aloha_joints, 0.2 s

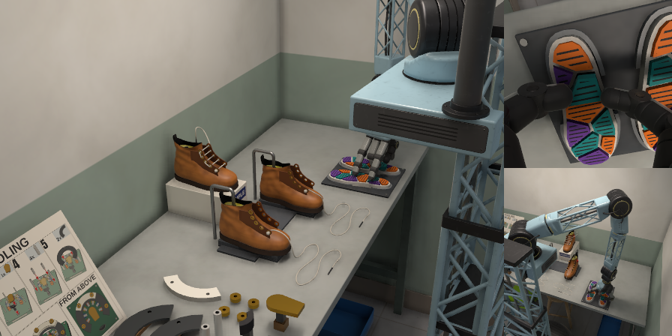R joints 56 66 0 118 -37 -1 -100, 326 -387 40, -2 5 -100, 15 99 5, 27, tips 0 -28 158, 30 112 167, 0 23 160, -30 112 166. Torso joints 794. Camera -323 1329 945, 51 -74 -45, -83 -55 -3
[0.975, 1.150, -0.002, 2.062, -0.648, -0.024, -1.747, 0.18, 0.000, -0.028, 0.158, 0.030, 0.112, 0.167, 0.000, 0.023, 0.160, -0.030, 0.112, 0.166, 0.794]

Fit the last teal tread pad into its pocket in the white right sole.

[0.973, 1.156, -0.003, 2.058, -0.648, -0.027, -1.746, 0.08, 0.000, -0.025, 0.156, 0.030, 0.113, 0.167, 0.000, 0.019, 0.159, -0.030, 0.112, 0.167, 0.794]
